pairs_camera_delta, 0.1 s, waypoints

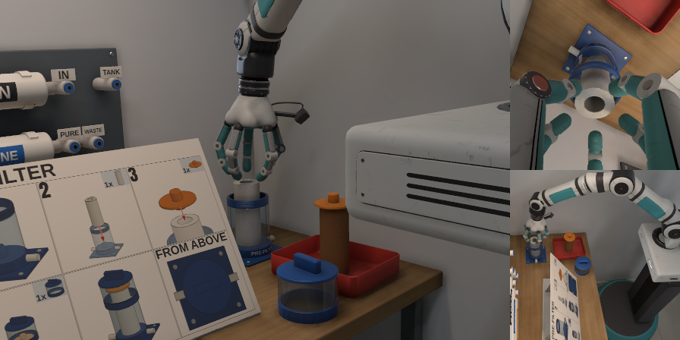R -13 -1 1159, -7 97 24, -92 3 -39, 59, tips 0 -37 146, 36 -11 146, 22 31 146, -22 31 146, -35 -12 146. Camera 403, -4 -98 -20

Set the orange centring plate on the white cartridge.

position x=+87 y=-8 z=-77 rotation rx=-0.1 ry=+0.0 rz=+0.0 grip=+3 thumb thumb_x=+0 thumb_y=-2 thumb_z=+0 index index_x=+2 index_y=-1 index_z=+0 middle middle_x=+1 middle_y=+2 middle_z=+0 ring ring_x=-1 ring_y=+1 ring_z=+0 little little_x=-1 little_y=-1 little_z=+0
